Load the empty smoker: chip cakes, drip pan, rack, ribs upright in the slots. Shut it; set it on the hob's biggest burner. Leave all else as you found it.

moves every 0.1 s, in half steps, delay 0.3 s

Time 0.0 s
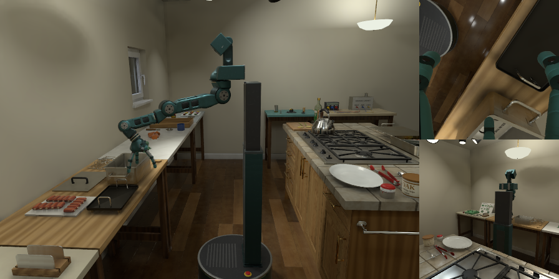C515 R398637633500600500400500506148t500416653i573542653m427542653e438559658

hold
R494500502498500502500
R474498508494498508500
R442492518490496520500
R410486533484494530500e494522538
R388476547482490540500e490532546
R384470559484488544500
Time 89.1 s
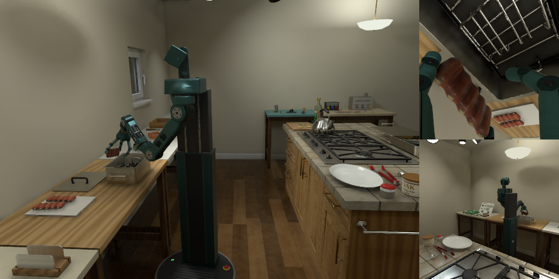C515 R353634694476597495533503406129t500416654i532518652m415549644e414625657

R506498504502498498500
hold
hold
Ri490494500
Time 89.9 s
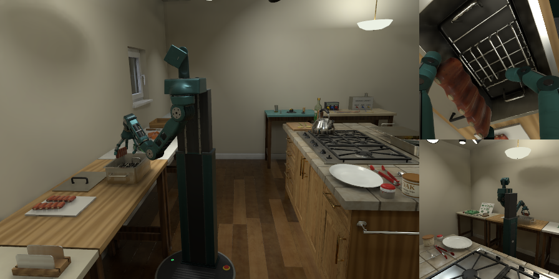C515 R362634701490599501540505408128t500416654i530517652m415549644e414624659

Ri485491491
Ri486492490
Ri487492489
Ri487493488
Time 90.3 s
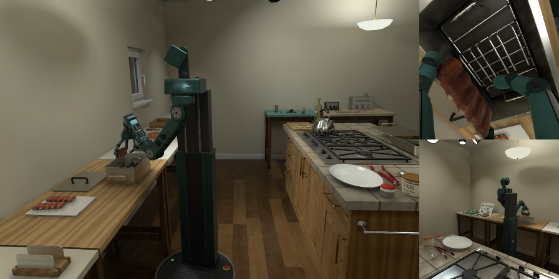C515 R361634701490599501540505408114t500416654i512507647m415549644e414624659

Ri488493487
hold
hold
R502508504506498504500
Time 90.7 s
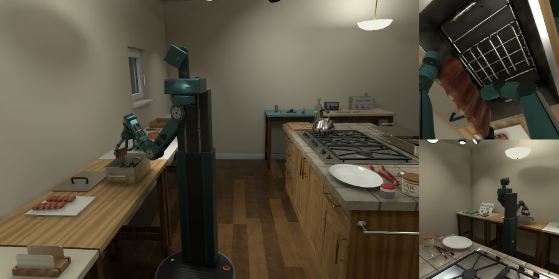C515 R361634701490599501540505408109t500416654i495497634m415549644e414624659

R504520508512496506500
R504540508512496506500
R502554506508496504500
R502556502504498502500
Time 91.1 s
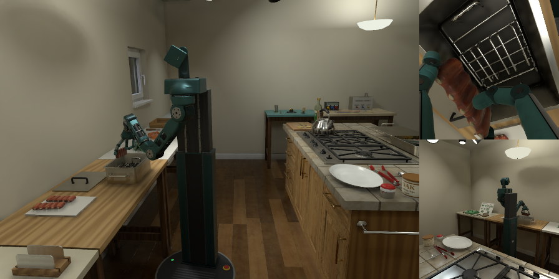C515 R361635702489599503540507409115t500416653i487493625m414549644e415625659

R500548500
R500540500
R500534500
R502532500
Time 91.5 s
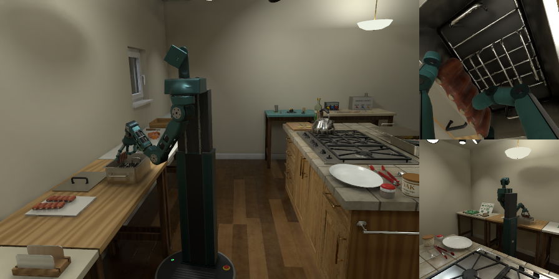C515 R362645703486599508542513410115t500416653i487493625m414549644e422631655

R500530500
R500528500
R500526498
R502514498
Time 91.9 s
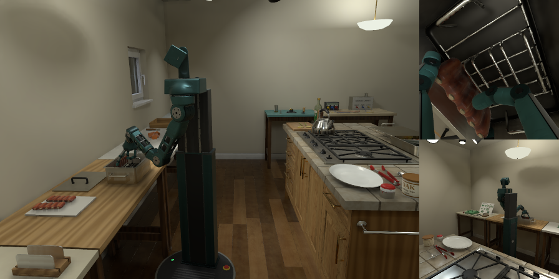C515 R362653703486599508542514410115t500416653i487493625m414549644e425633653

R502504500
hold
hold
hold
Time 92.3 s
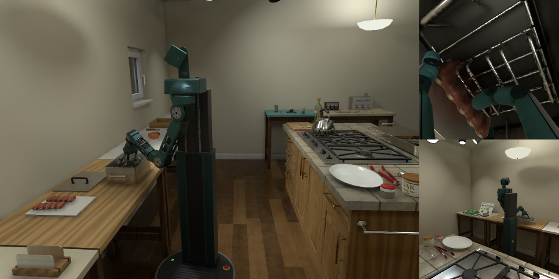C515 R362658703486599508542514410115t500416653i487493625m414549644e427635651

hold
Rt500484492i493496487m492505494
Rt500476486m489506492
Rt500476485i495497488
R500502498t500479483i498499491m493504494
Rt500490492i500500493m499501499
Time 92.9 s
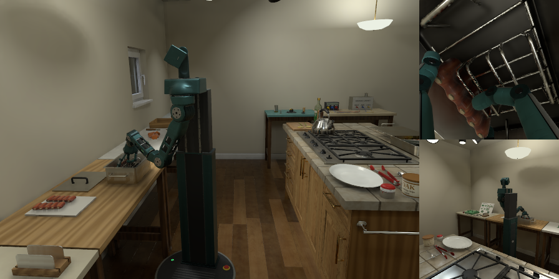C515 R362658703486599508542514410119t500413652i485492622m414550644e427635651

Rt500497498i500500493m501499502
Rt500502502i501500493m502499502
Rt500503503i501500493
Rt500503503
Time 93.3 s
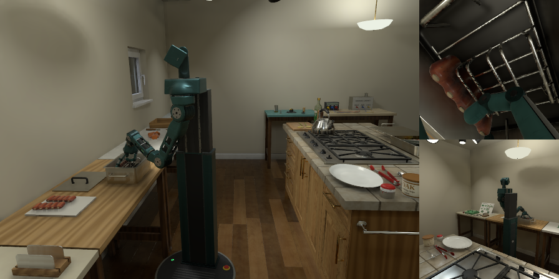C515 R362658703486599509542514410148t500384633i481489608m405555637e427635651

Rm501500501
hold
Rt500501500
R500496500
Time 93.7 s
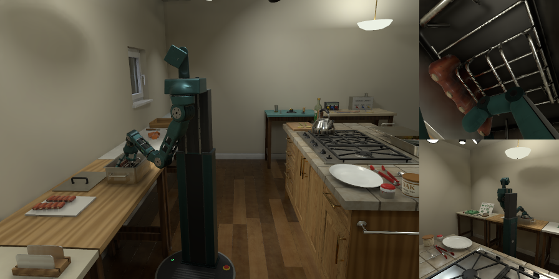C515 R362658703486599508542514410145t500387636i481489599m407554639e427635651

R500478500
R500458502
R500432502
R500416500
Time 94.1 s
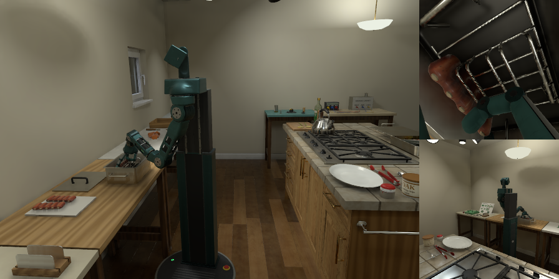C515 R362658703486599508542514410143t500389637i481489599m407554639e427635651

R500412500t500499500
R500418498
R500434500
R500454500
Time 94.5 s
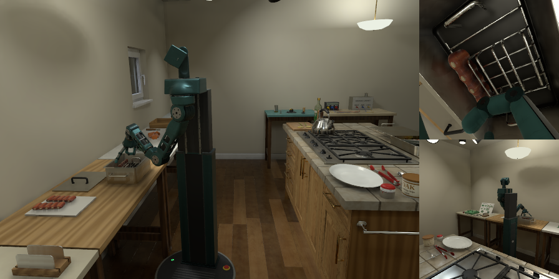C515 R362645703485599509542514410143t500389637i481489599m407554639e422631654

R500478500t500501500
hold
R500500500
hold
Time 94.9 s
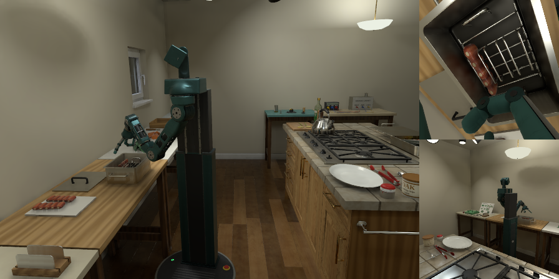C515 R362632703486599509542514410144t500388637i481489599m407554639e416625658

B501500499
B505500493
B514500481
B526499466
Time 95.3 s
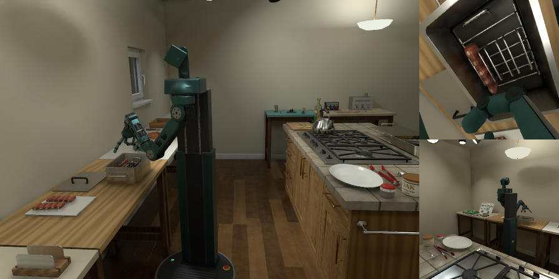C515 R362631703486599508542514410143t500389637i481489599m407554639e415625659

R500498496 B537498453
B546498442
B552497435
B557496427
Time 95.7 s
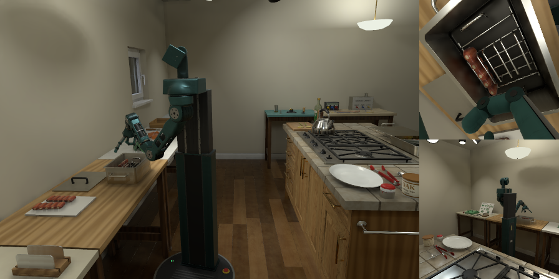C515 R364631704486599509536513408143t500389637i481489599m407554639e414625656

R500502502 B560496423
B561496423
B560496424
B557496427
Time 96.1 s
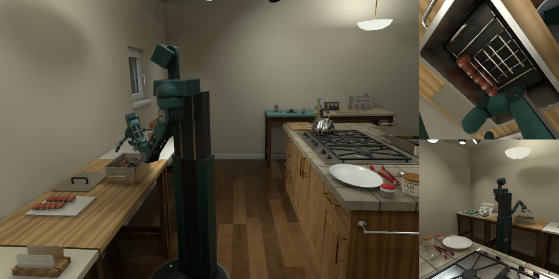C515 R369630702488599512517514402143t500389637i481489599m407554639e410625646

B552496435
B544497444
B536498456
R501500502 B526499469
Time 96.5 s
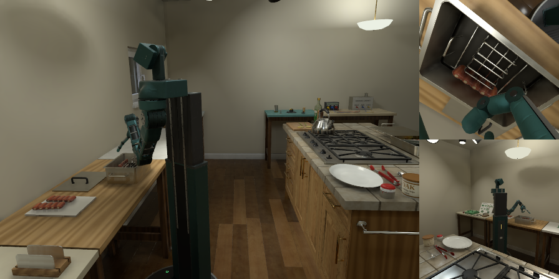C515 R374631699491599514495514401143t500389637i481489599m407554639e402625636

B515499482
hold
R502500503
hold
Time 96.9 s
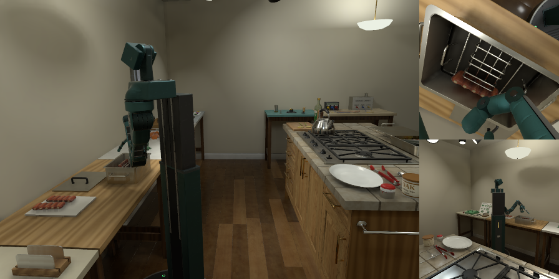C515 R376631696493599515484514402143t500389637i481489599m407554639e395625630

hold
hold
hold
hold
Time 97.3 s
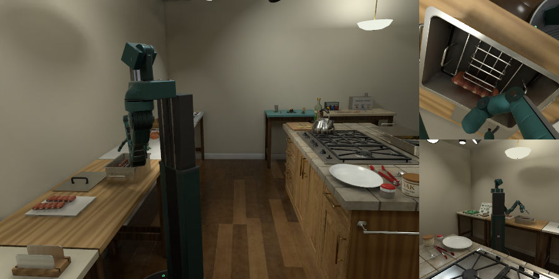C515 R377631697493599515483514402143t500389637i481489599m407554639e395625630

hold
R503478501504500502500
R502452499510500505500
R501422497518500510500
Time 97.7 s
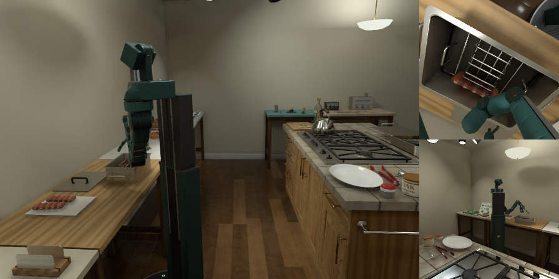C515 R376631697493599515483514402143t500389637i481489599m407554639e395625630

R500404496524500511500
R502386496526500512500
R499376498526500514500
R485376498526502522500
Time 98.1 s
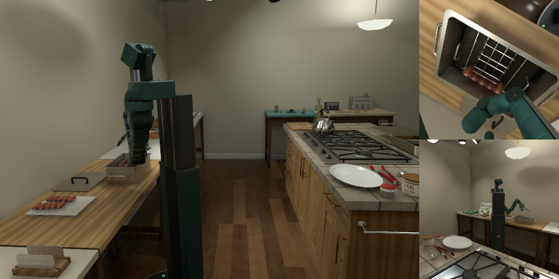C515 R376619697488596524482522404143t500389637i481489599m407554639e394623632

R463386495524506530500
R430416490512510542500
R400448488503512553500
R380478486494514558500
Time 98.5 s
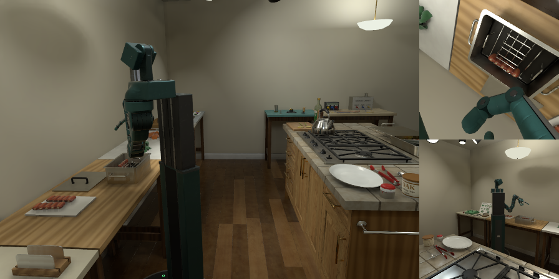C515 R374594697477588542477537410143t500389637i481489599m407554639e391615639

R376492484488516560500
R378496483484516557500
R383494480484516557500
R385492476483518558500
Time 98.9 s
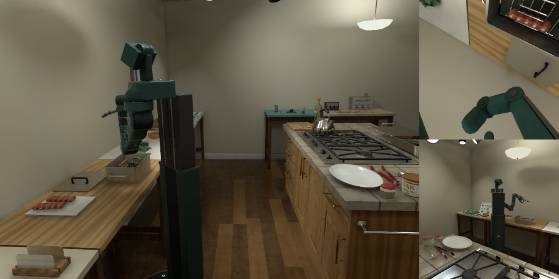C515 R352583694451573547456526414144t500389637i481489599m407554639e382609639

R390492473483520558500
R394490471482520557500
R399490467482522557500
R405492466481522555500
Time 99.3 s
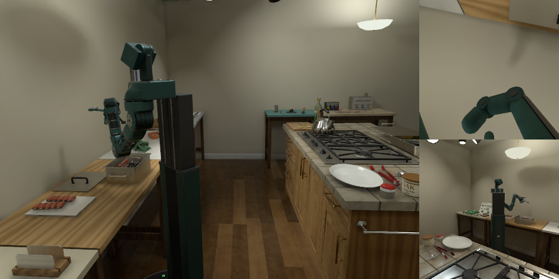C515 R327582690430554547441494419144t500389637i481489599m407554639e373611632

R411494462481524555500
R419494459481524555500
R424494456481524555500
R432498453479524553500
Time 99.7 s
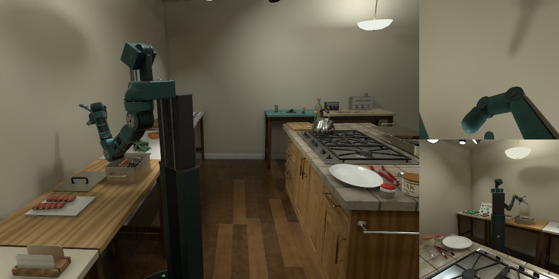C515 R306579683421531553439459432144t500389637i481489599m407554639e366613622

R436502448479526553500
R445508443478526554500
R451510439477526553500
R458514434478526552500
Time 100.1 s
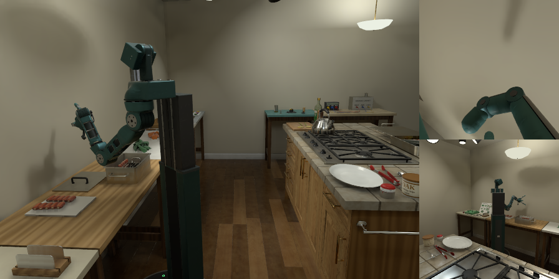C515 R291578674424508564450429450144t500389637i481489599m407554639e360615611

R464518428478526552500
R474524422477526553500
R481526417477526553500
R486532412477526553500
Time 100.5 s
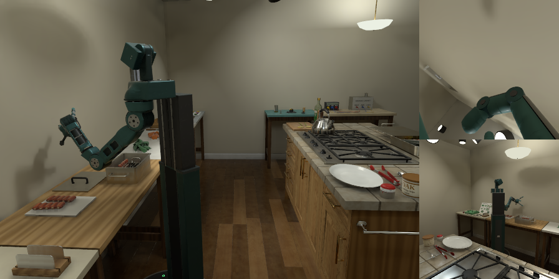C515 R281580661437493577474408470144t500389637i481489599m407554639e356616599

R491536408477524553500
R500544403475524554500
R505548400475524554500
R509552395474522552500
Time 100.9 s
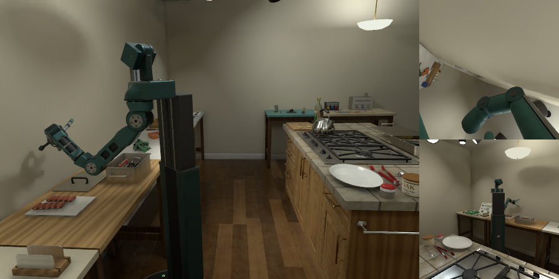C515 R277586644457486589507401488144t500389637i481489599m407554639e354618586

R514556392474522552500
R519560388473520550500
R522564389473518550500
R524564392472516549500
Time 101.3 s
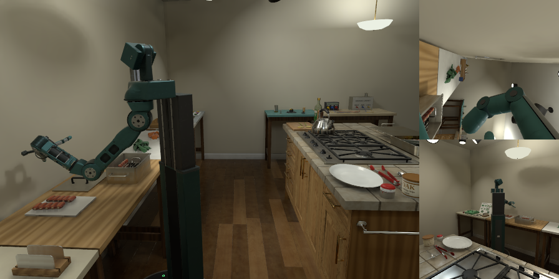C515 R279597623477491597542409502144t500389637i481489599m407554639e356620574

R523566395471516547500
R522576405474512541500
R519588419477510534500
R514594448483506522500
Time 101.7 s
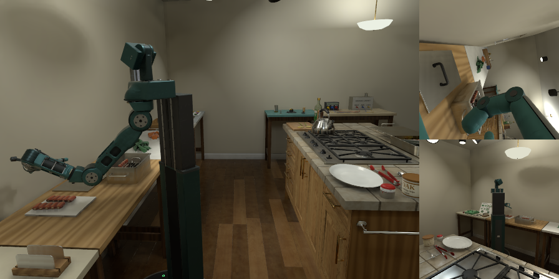C515 R284610600490504599572431510144t500389637i481489599m407554639e359622563

R508590471491504513500
R504574491
R499550498498500501500
R498526501
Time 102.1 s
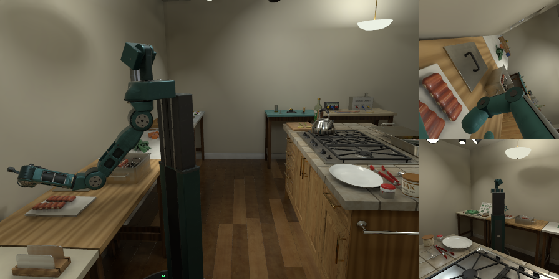C515 R287628585494517598585450514144t500389637i481489599m407554639e364624556

hold
hold
hold
R501520502t500531515i531518546m524486513
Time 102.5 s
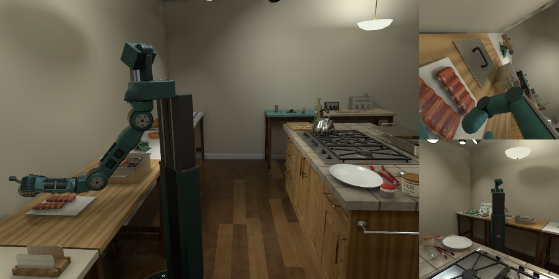C515 R287638584494517598586451514144t500389637i481489599m407554639e366625556

R501542502t500525515i589552554m519489512
R501562502t500513507i592553540m509495506
R500570500t500493496i574543502m494504496
R502566499t500487491i540523483m488507490
R500554500
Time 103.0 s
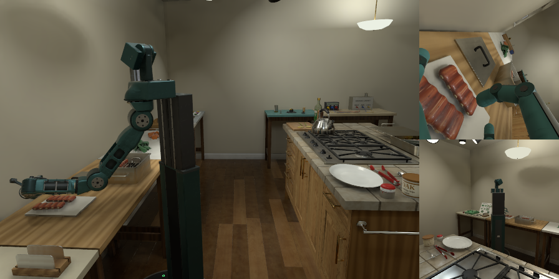C515 R287642584494517598586451514109t500411649i508504644m422545649e366626556

R500540500t500494495
R500528500t500499499
R499514498t500498499
Rt500499499
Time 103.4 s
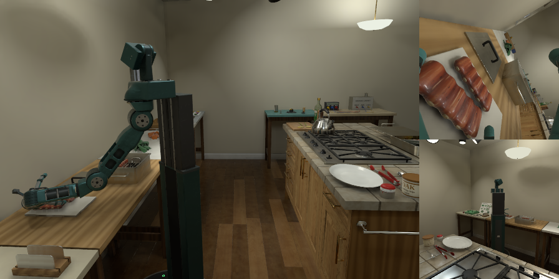C515 R288655584494517598586451513148t500401643i585549644m414550643e366625556

R500500500
hold
Rt500503503m506497506
Rt500518511m515492508
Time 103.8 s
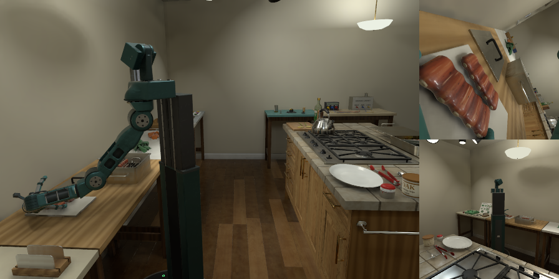C515 R287659584494517598586451514148t500398641i588551641m413550641e365624556

Rt500516509m517490509
Rt500525512m500500502
Rt500526511m508495506
Rt500526510m518490508
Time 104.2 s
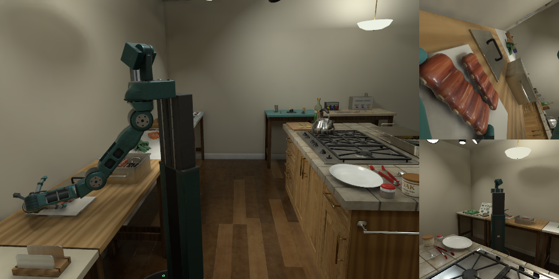C515 R287659584494517598586451514148t500405646i589551641m418547645e365624556

Rt500527508
Rt500523507
hold
Rt500518505m522487510
